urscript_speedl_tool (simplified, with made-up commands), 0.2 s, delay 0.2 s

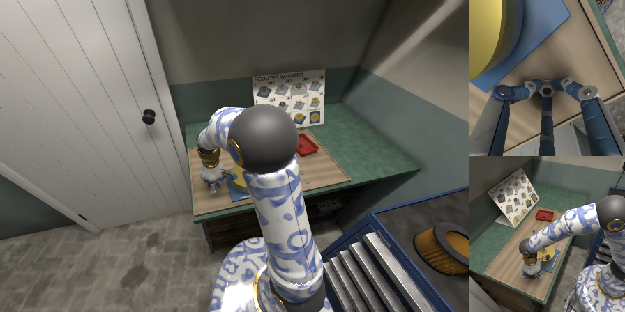R -82 618 411, 0 100 0, -83 0 -56, 19, tips 0 -17 147, 15 9 148, -16 9 147. Base. Head -8 47. Camera 645, 0 73 69, 100 0 0

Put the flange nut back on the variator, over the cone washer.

speedl(in_tool([0.000, 0.000, 0.000, 0.00, 0.00, 0.00]), a=5)
rq_move(252)
set_thumb([0.000, 0.023, -0.015])
set_index([-0.030, -0.015, -0.018])
set_middle([0.031, -0.015, -0.018])
set_base([0.000, 0.000, 0.00])
set_head([0.00, 0.00])
